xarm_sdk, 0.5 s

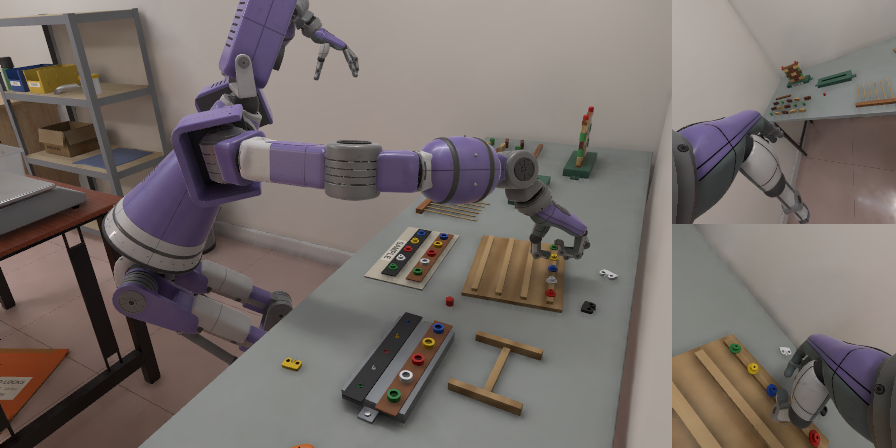R 707 -406 39, 0 0 -100, 97 -25 0, 11, tips 18 28 106, 18 66 108, 7 44 74, -10 40 66. L 391 349 309, 0 0 -100, -100 0 0, 96, tips 15 12 123, 21 -106 124, 4 -106 125, -13 -107 122. Camera 202 -1178 541, 9 90 -43, 99 -13 -6
right.set_servo_cartesian([707.1, -405.8, 38.5, -179.9, -0.1, 75.6])
right.set_gripper_position(101)
right.move_thumb(17.6, 28.4, 106.4)
right.move_index(17.7, 65.7, 108.3)
right.move_middle(6.7, 44.0, 73.8)
right.move_ring(-9.8, 40.3, 65.7)
left.set_servo_cartesian([390.8, 349.1, 309.1, 180.0, 0.0, -90.0])
left.set_gripper_position(850)
left.move_thumb(15.0, 12.0, 123.1)
left.move_index(21.1, -105.7, 124.2)
left.move_middle(4.0, -106.2, 125.3)
left.move_ring(-12.5, -106.9, 121.5)

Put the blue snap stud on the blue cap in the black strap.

right.set_servo_cartesian([708.0, -400.8, 13.9, -179.9, -0.1, 75.6])
right.set_gripper_position(103)
right.move_thumb(17.6, 28.2, 106.4)
right.move_index(17.7, 65.8, 108.2)
right.move_middle(6.7, 44.0, 73.9)
right.move_ring(-9.8, 40.6, 65.5)
left.set_servo_cartesian([390.8, 349.0, 309.1, 180.0, 0.0, -90.0])
